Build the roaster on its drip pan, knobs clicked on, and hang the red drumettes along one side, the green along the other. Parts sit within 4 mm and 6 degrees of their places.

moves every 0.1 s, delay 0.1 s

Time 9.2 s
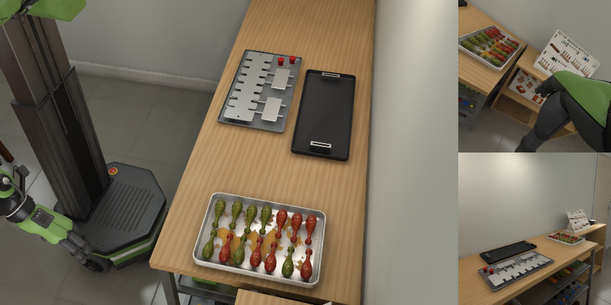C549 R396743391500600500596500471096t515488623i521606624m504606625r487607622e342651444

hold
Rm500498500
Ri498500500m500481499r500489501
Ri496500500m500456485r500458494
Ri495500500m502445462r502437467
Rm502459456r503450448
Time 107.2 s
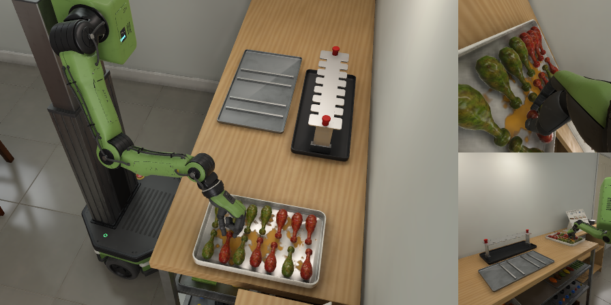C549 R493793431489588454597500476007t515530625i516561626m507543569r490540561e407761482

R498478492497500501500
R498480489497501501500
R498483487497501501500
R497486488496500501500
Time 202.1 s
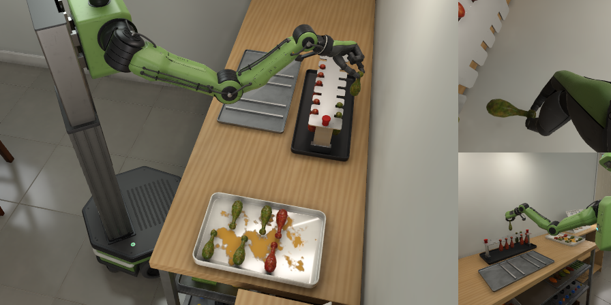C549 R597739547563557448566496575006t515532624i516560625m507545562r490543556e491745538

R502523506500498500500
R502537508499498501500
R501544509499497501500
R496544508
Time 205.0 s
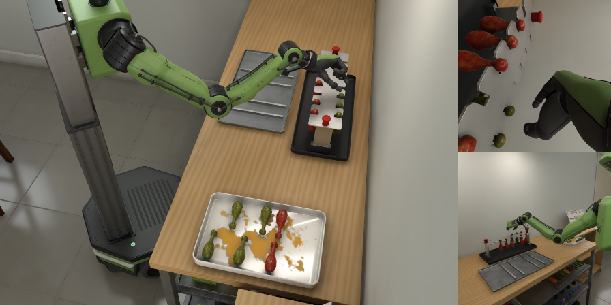C549 R588755554566557451561497579019t515523624i515571626m506544574r490540566e481760536

hold
hold
B500500497
B500500489
B500500476
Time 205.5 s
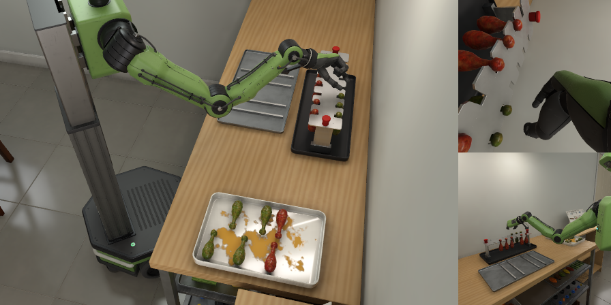C549 R587755553565557450562497578019t515523624i515571626m506544574r490540566e482760536

R499500498 B500500464
B500500452
R500500499 B500500443
B500500435
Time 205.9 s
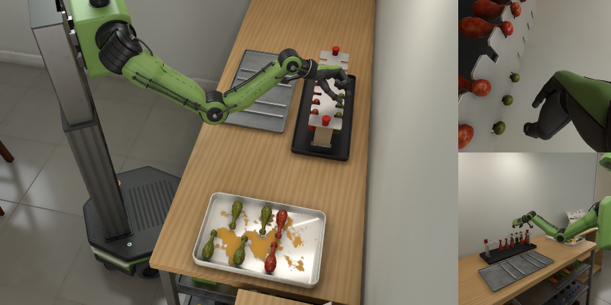C549 R584755528559557443571498571019t515523624i515571626m506544574r490540566e476760522

R500499500500500500500 B500500429
R499499499 B500500424
B500500423
B500500422
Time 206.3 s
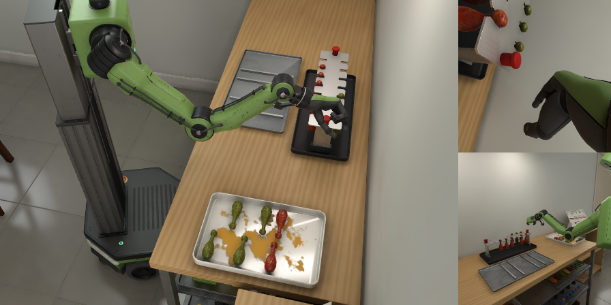C549 R571755485545557431584498554019t515523624i515571626m506544574r490540566e464760502

B500500424
B500500428
B500500435
R500500501 B500500442
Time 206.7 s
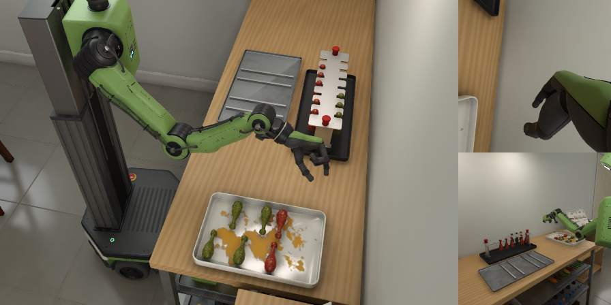C549 R549755446529557423594498534019t515523624i515571626m506544574r490540566e449760486

B500500452
B500500463
R501500501 B500500475
B500500487
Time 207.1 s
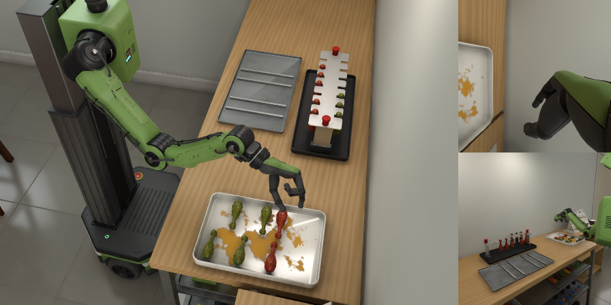C549 R532755426519557420598497522019t515523624i515571626m506544574r490540566e440760479

R501500501
R501499501
hold
hold
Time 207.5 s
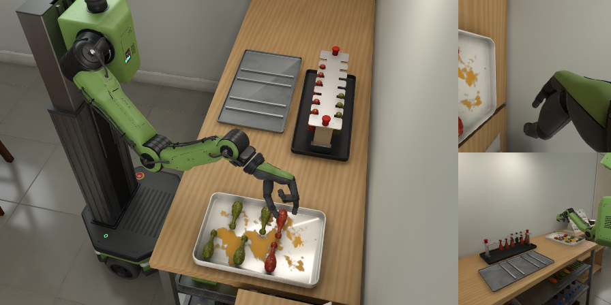C549 R530755423518557420598497520019t515523624i515571626m506544574r490540566e438760478

hold
R498506502504502500500t500501500i500498500
R496513505509505500500t500506499i500493498m500500499r500500499
R493521509514508500500t500500501i500499500m500500501r500500501
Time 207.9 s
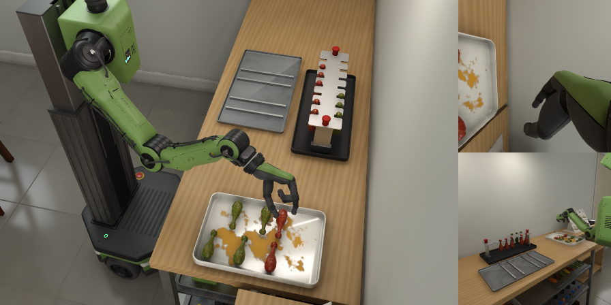C549 R529758424515562423599496516016t515525624i515568625m506544574r490540565e438760479

R490527512518510500500t500500501m500500501
R488531515521513501500m500500501r500500501
R486532516522516501500
R486530516521516501500
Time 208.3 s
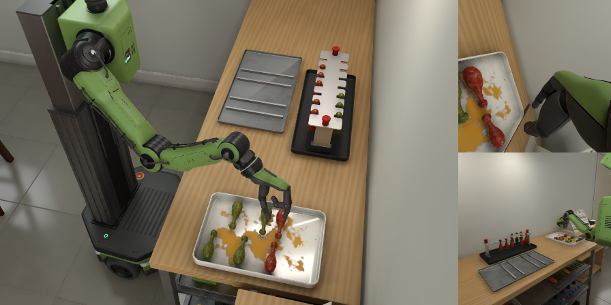C549 R524769430504580439600495500017t515524625i515569626m506543575r490540566e437762480

R488526515518515502500
R491519512514512502500
R493513509509509501500
R496507505505505501500
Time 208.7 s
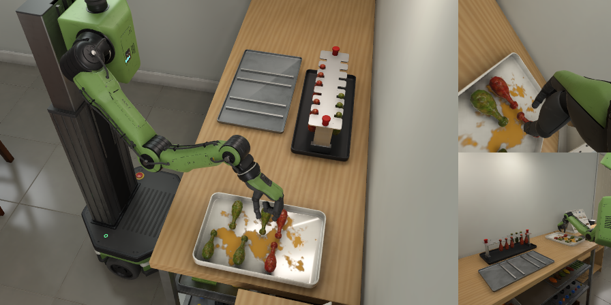C549 R519780436491592462597500477017t515524625i515569626m506543575r490540566e436764482

hold
R500499500500500500500
hold
R500502500
R499512499
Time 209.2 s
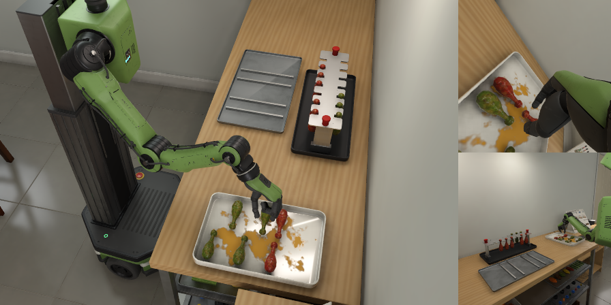C549 R518781437491593463597500476017t515524625i515569626m506543575r490540566e436764482

R498523498
R498530498
R498533498
R499528499500500499500
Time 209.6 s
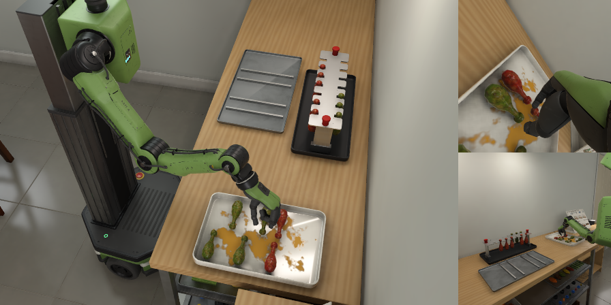C549 R517791436490593464597501476017t515524625i515569626m506543575r490540566e434767482

R500519500
R500510500
hold
hold
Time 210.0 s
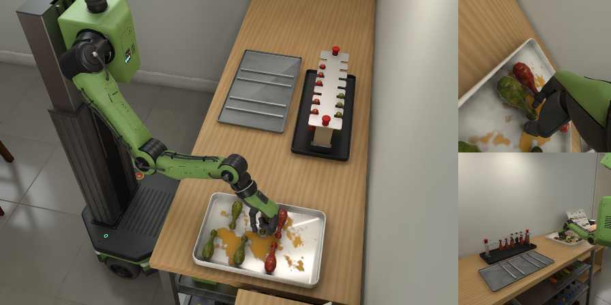C549 R517798436491593464597500476017t515524625i515569626m506543575r490540566e432769483

Rt500507500i500495500
Ri500494500
Rt500507500i500494500
Rt500507500i500494500
Rt500507499i500494499
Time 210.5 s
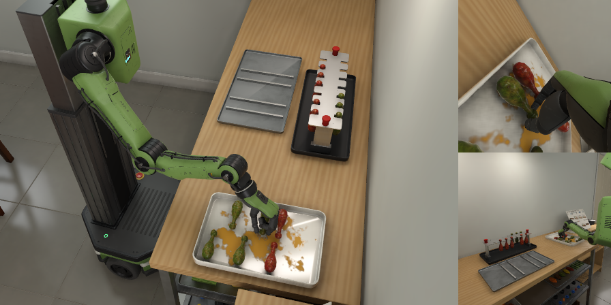C549 R517798436491593464597500476008t515531625i516564626m506543575r490540566e432769483

Rt500505498m500500499r500500499
Rt501505498m500500497r500500497
Ri501495498
R500498501m500500497r500500497
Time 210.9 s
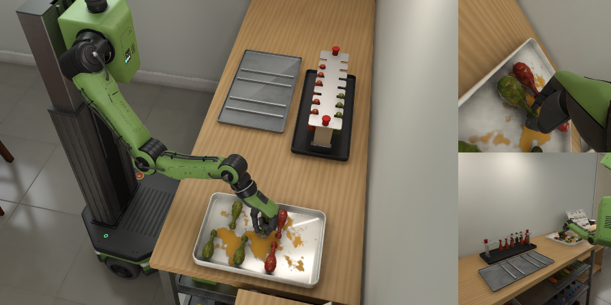C549 R517798436491593464597500476006t515532625i515563626m506544573r490540564e432769483

R500492502m500500497r500501498
R501484503
R501479504
R502477506m500500498r500500499
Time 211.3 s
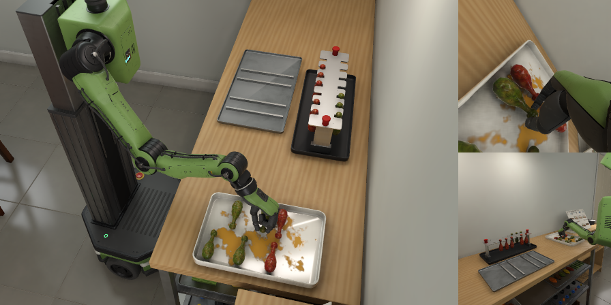C549 R517794437491593464597500476006t515532625i515563625m506544570r490541562e433768483

R502478509501500500500
R503480512502500500500
R503482513502500500500
R503485512502500499500
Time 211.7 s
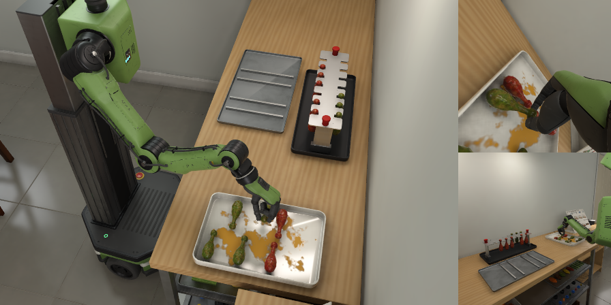C549 R518786440492593465597500476006t515532625i516562625m506544568r490541561e435767484

R502492508
hold
hold
R500500500
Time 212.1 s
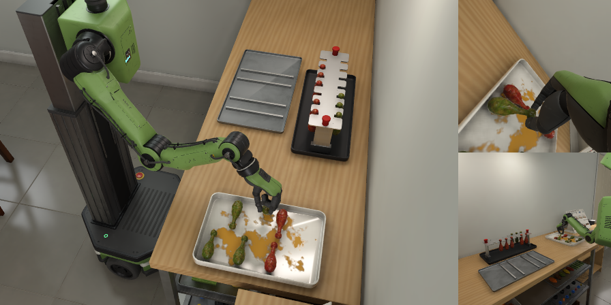C549 R519782443493594467597499477006t515532625i516562625m506544568r490541561e436766485

Rt500507498i501493499
Rt501516494i502485495
R500498500t502525490i504476490m500500499r500501498
R500490500t503527489i505473488m500500497r500501497
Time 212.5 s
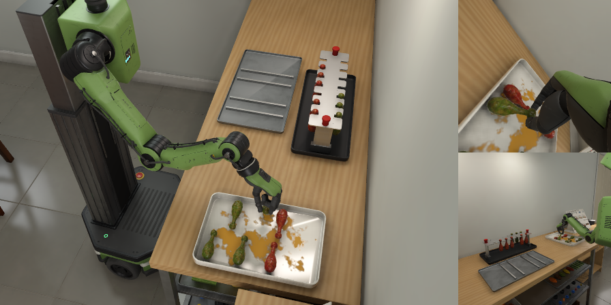C549 R519782443493594467597499477004t515534624i515562625m506544568r490541561e436766485

R502479500t503527489i505473488
R507467496497497500500m500500497r500501497
R514460490494494500500m500501498
R523458481490490499500m500501498r500501498
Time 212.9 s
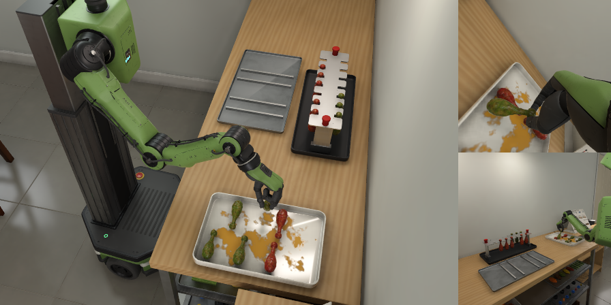C549 R521772442494593464598498479003t515534624i516561625m507544564r490542557e441760483

R530459475486487499500
R531459473484486499500
R530457474484487498500
R526458477484488498500
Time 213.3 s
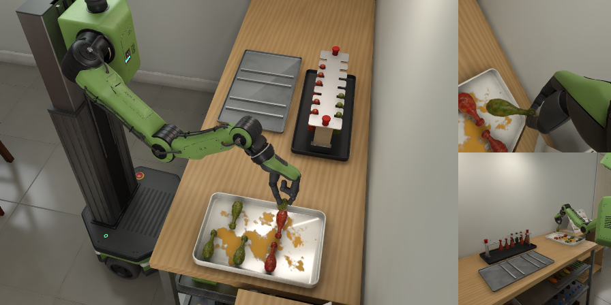C549 R533754431503584446600495498004t515534624i516561625m507545563r490543556e450745480

R522461480485489499500
R516469485488492499500
R511478489491495499500
R505489495
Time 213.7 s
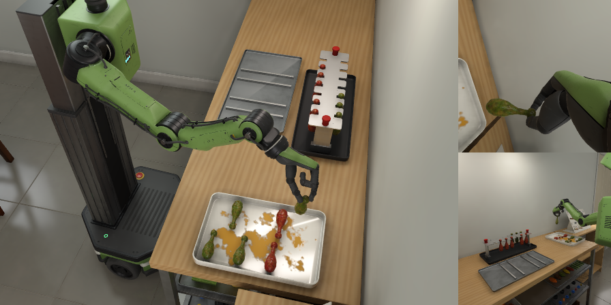C549 R542739423512573433599495512004t515534624i516561625m507545563r490543556e454736478

R502496499498499500500
hold
hold
hold
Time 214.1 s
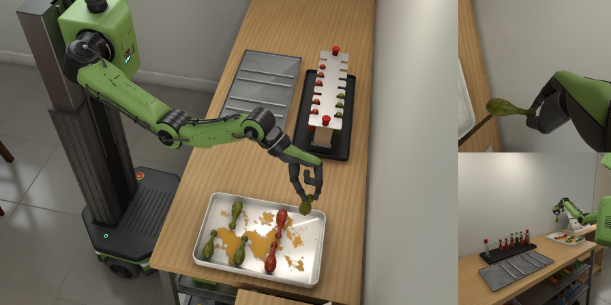C549 R543736421514570430599495515004t515534624i516561625m507545563r490543556e455734478

B500500505
B500500515
B500500528
R501499502500500500500 B500500539
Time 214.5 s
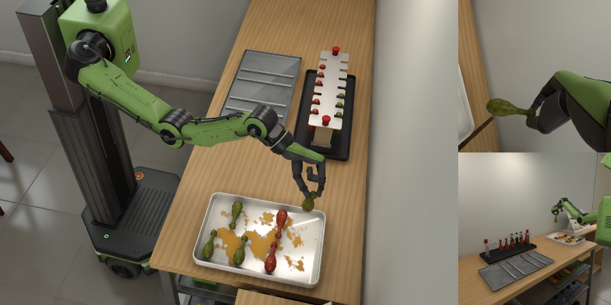C549 R549737428517570430598495519004t515534624i516561625m507545563r490543556e458734481

R501499502 B500500548
R501499501 B500500556
R500500501 B500500564
B500500570
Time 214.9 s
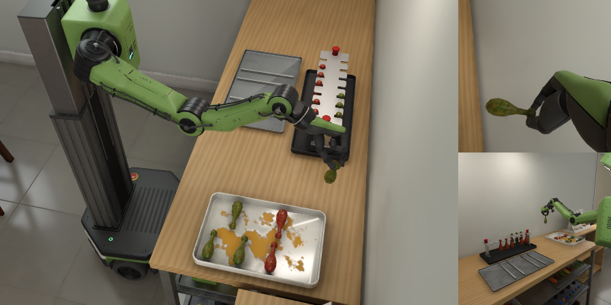C549 R569736457528570434594495535004t515534624i516561625m507545563r490543556e471734495

R500500502 B500500575
B500500579
R500499501 B500500580
B500500580
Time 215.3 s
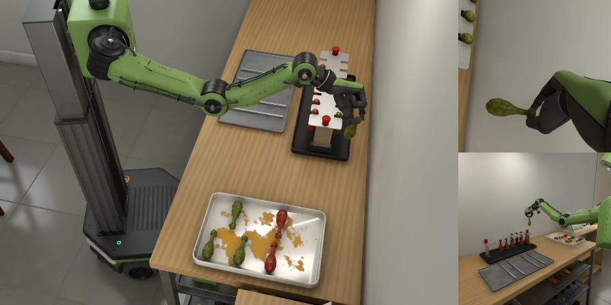C549 R590737504542570443583495555004t515534624i516561625m507545563r490543556e485734517

B500500578
B500500575
B500500570
Rt504527489 B500500564
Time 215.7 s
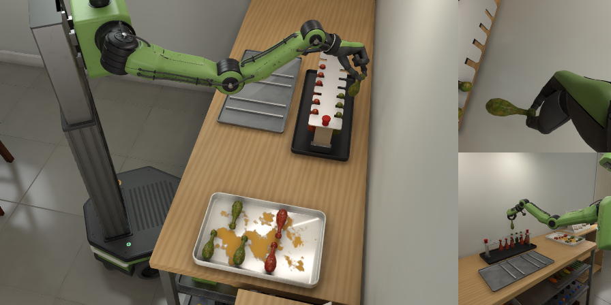C549 R598736547553570452570495571004t515534624i516561625m507545563r490543556e492734536

R500500500 B500500556
B500500547
R500500499 B500500538
B500500527
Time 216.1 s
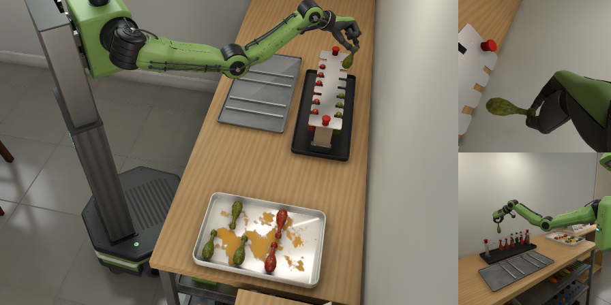C549 R598737584560570462557495582004t515534624i516561625m507545563r490543556e496734559

R500499499 B500500516
R500499498
hold
hold
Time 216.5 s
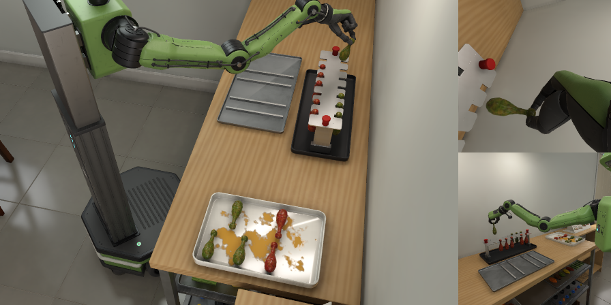C549 R598736590562570463555495583004t515534624i516561625m507545563r490543556e496734562

hold
hold
R508502500497497496500
R516504500494495493500
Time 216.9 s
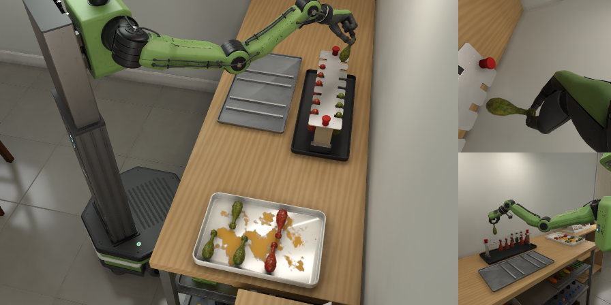C549 R598736590562569463555495583004t515534624i516561625m507545563r490543556e496734562

R519506500493494492500
R517505500493495492500
R510503500495497494500
hold
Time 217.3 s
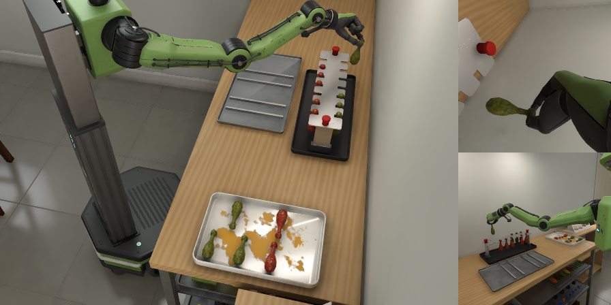C549 R606738589573557462548498588004t515534624i516561625m507545563r490543556e497732561

hold
R499499501500500500500
hold
hold
hold
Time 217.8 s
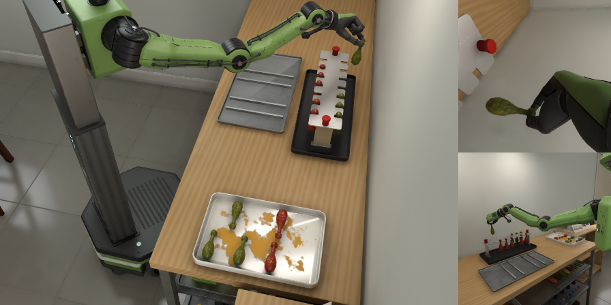C549 R606738589573557462547498588004t515534624i516561625m507545563r490543556e497732562

R500499501
hold
hold
hold
R500509499
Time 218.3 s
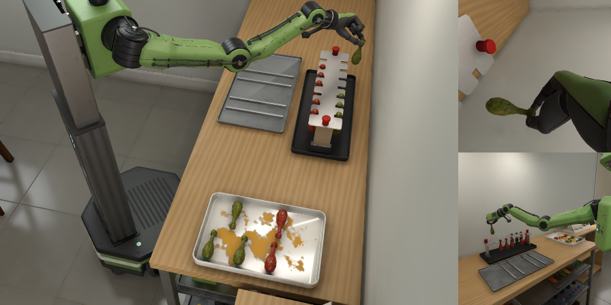C549 R606738590573557462547498588004t515534624i516561625m507545563r490543556e497732562

R500520498501501500500t505526489
R500533497
R500540496501501500500
R497542497501501500500
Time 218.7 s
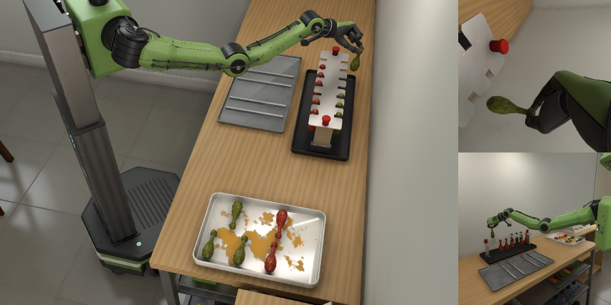C549 R606751589572557462548497588004t517534624i516561625m507545563r490543556e495738560

R493537499501500499500
R487530502
R484522503500499500500
R483512504
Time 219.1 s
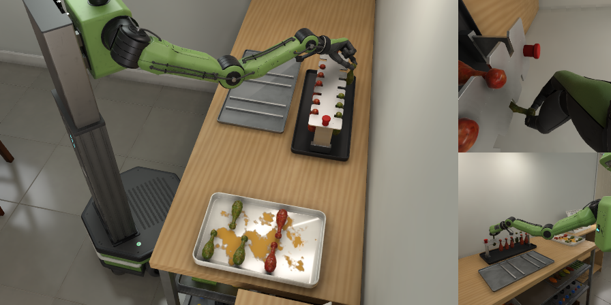C549 R602764589573557463548496588004t517534624i516561625m507545563r490543556e490749558

R485505504500499500500
R487502504500499500500
R488503503t501520493i503480492
R493502502t500507498i500493498
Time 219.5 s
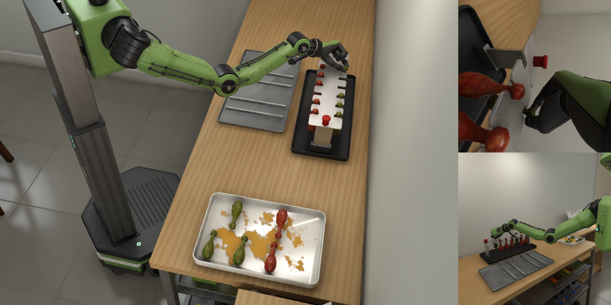C549 R596766590574558464546496589004t517534624i517561625m507545563r490543556e487755557

Rt500499500i500501500
R500500500500500500500t500498500i499502500
Rt500497500i500503500
Rt500497500i500503500
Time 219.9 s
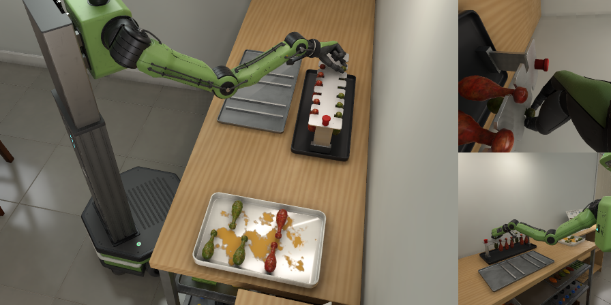C549 R595766590574558464546496589008t517531625i516564625m507545563r490543556e486756556

Rt500492500i500507500m500498503r500498504
Rt499493500i499505500m500498507r500499505
Rm500499509r500499505
Rt499498500r500499506
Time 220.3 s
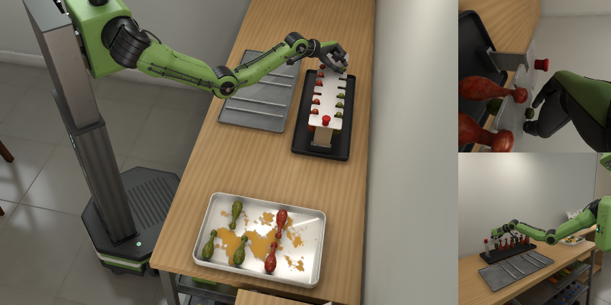C549 R595766590573558464546496589018t516524625i515570625m507543570r490542561e486756556

Rm500500502
Rt499500500m500500502r500499504
hold
hold
hold
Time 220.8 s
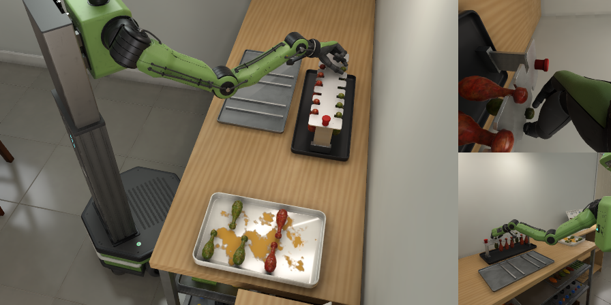C549 R595766590573558464546496589018t515523625i515570625m507543573r490540566e486756556

R500489500
R500478500
R500472501
R500475501500500500500
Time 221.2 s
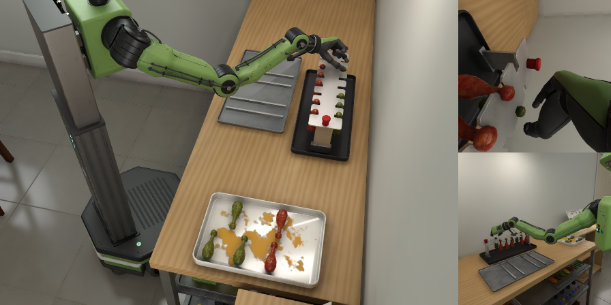C549 R595759590573557464547496588018t515523625i515570625m507543573r490540566e488754557

R500484500
hold
hold
hold
hold
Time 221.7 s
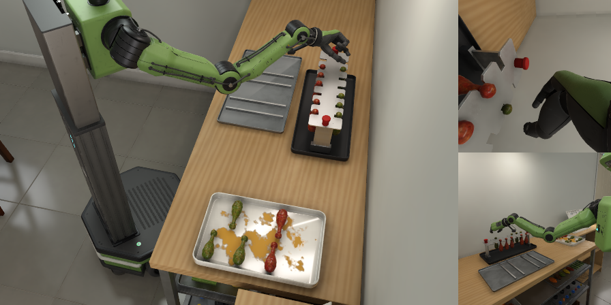C549 R595755590573557464547496588018t515523625i515570625m507543573r490540566e489752558

hold
hold
R500500499500500500500
hold
R500500500
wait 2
B500500495
B500500487
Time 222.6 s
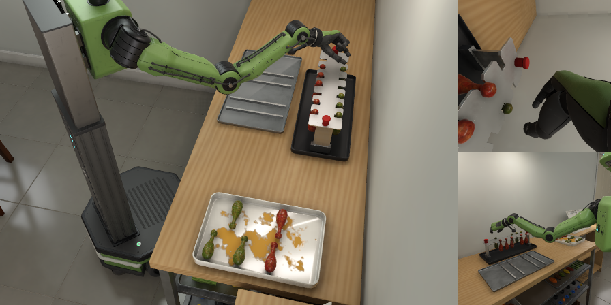C549 R595755590573557464547496588018t515523625i515570625m507543573r490540566e489752557

B500500476
R500500498 B500500466
B500500457
R500500499500500500500 B500500449
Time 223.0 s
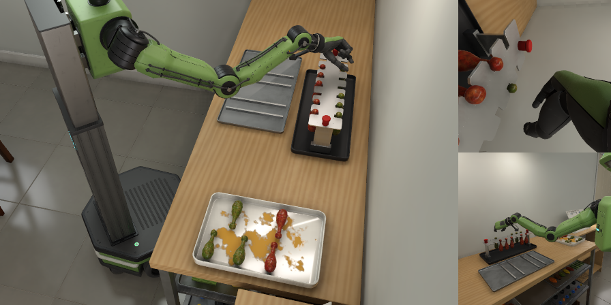C549 R597755573570557458554496584018t515523625i515570625m507543573r490540566e487752547

B500500442
R500500499 B500500435
B500500430
R499500499 B500500425
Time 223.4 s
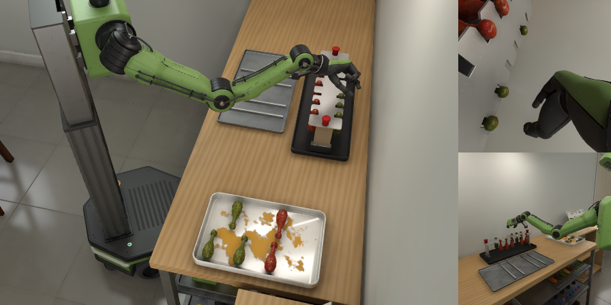C549 R594755534561557446568496573018t515523625i515570625m507543573r490540566e482752527

B500500422
B500500419
R500499500500500500500 B500500418
B500500418
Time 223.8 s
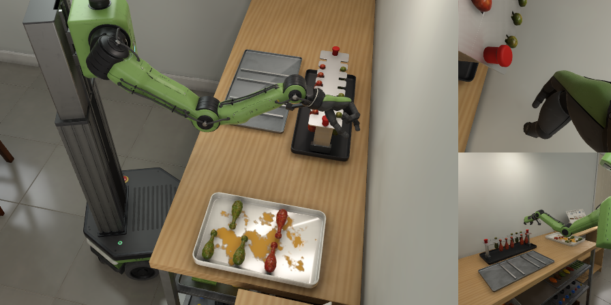C549 R581755485547557433583496555018t515523625i515570625m507543573r490540566e469752504

B500500419
R499500500 B500500421
B500500425
B500500430
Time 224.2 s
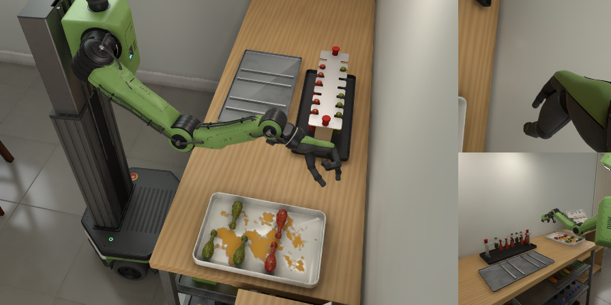C549 R559755445532557425593496536018t515523625i515570625m507543573r490540566e457752490

B500500437
B500500444
R501500501 B500500451
B500500459
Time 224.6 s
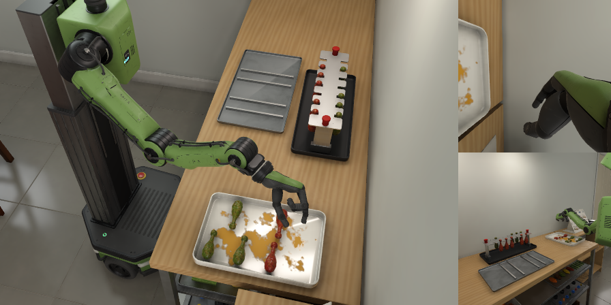C549 R529755410515557420599496516018t515523625i515570625m507543573r490540566e437752474

B500500468
R500499501 B500500478
R501499501 B500500488
R502500501
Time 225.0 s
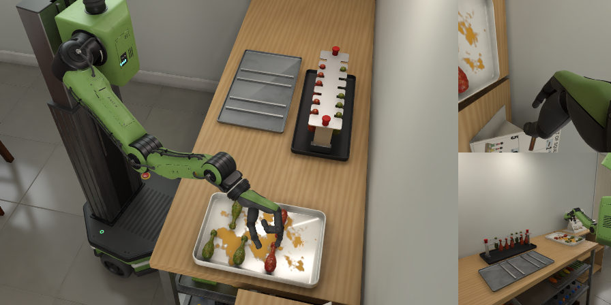C549 R515755398508557419600496508018t515523625i515570625m507543573r490540566e431752471

R501500501
hold
hold
hold
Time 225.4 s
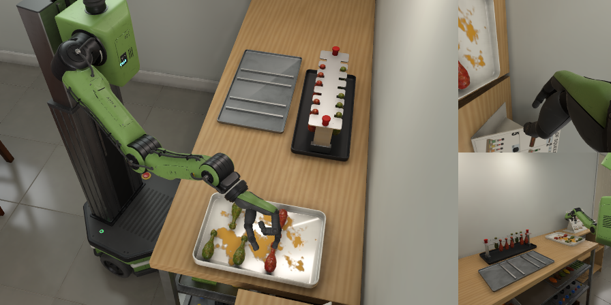C549 R515755398508557419600496508018t515523625i515570625m507543573r490540566e431752471

R499506506504501500500t500501500i500499500
R497513514509503499500
R494522522514506499500
R490527528518508499500
